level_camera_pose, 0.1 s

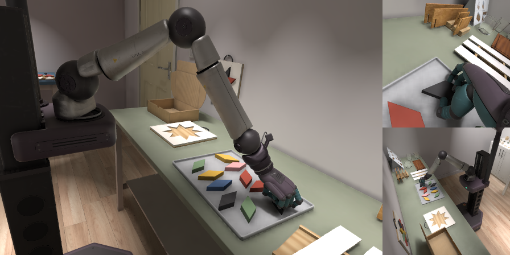R 316 453 599, 18 96 21, 78 0 -63, 22, tips 17 20 107, 17 72 107, 6 43 72, -10 40 64, -21 40 57. Base. Camera 465, 3 35 94, 100 -8 0
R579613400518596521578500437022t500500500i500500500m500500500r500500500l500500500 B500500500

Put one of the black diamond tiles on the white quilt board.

R579607401517596521578500438008t501512497i502488496m500500497r500500498l501501498
